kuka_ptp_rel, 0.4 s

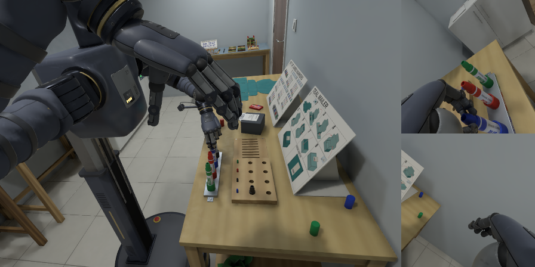R joints 102 84 -58 119 -89 98 -146, 409 -380 519, 0 0 -100, 100 0 0, 96, tips 15 -12 123, 21 106 124, 4 106 125, -13 107 122, -28 104 102. L joints 23 53 -52 128 57 -53 -20, 360 100 133, 12 -5 -99, -23 97 -8, 10, tips 14 -35 123, 24 -59 125, 6 -61 126, -10 -43 56, -22 -42 51. Torso joints 780. Base. Camera 475 -653 657, -17 84 -52, 98 12 -13

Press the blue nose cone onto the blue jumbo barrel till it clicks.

R: PTP_REL {A1 -0.05, A2 0.08, A3 -0.04, A4 0.07, A5 -0.01, A6 -0.10, A7 0.00}
L: PTP_REL {A1 0.02, A2 -0.08, A3 0.00, A4 0.06, A5 -0.09, A6 -0.10, A7 0.11}
L: GRIP(17.4)
L: SET_thumb({thumb_x -1.0, thumb_y 8.7, thumb_z 1.3})
L: SET_index({index_x 0.5, index_y -6.0, index_z 1.0})
L: SET_middle({middle_x 0.1, middle_y -7.5, middle_z 1.3})
